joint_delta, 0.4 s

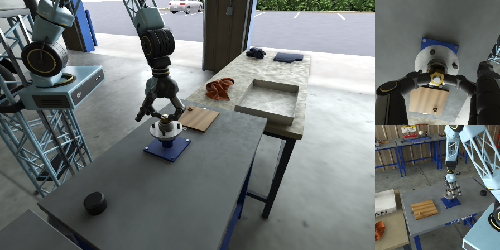R joints -17 30 -43 124 33 38 149, 555 -165 143, 0 0 -100, -95 31 0, 24, tips 0 -26 158, 30 104 173, 0 22 160, -30 94 177. Torso joints 562. Camera 666 -818 545, -3 83 -55, 100 2 -2

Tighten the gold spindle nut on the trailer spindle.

R505496506500492499477503t500498500i500503499m500501500r500501500
